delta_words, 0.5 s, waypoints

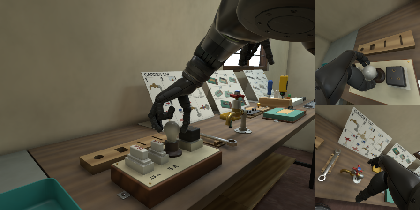R 357 -24 759, 0 100 0, -51 0 86, 96, tips 15 -12 123, 21 106 124, 4 106 125, -13 107 122, -28 104 102. L 37 154 537, 1 100 0, 95 -1 -30, 51, tips 15 -14 125, 23 -80 126, 6 -80 126, -10 -40 66, -21 -39 60. Camera 276, 0 17 99, 100 1 0

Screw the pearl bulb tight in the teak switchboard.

R right 0 tipaway 0 L right 0 ccw 50 close 4t500497500i500503500m500504500r500500500l501500499
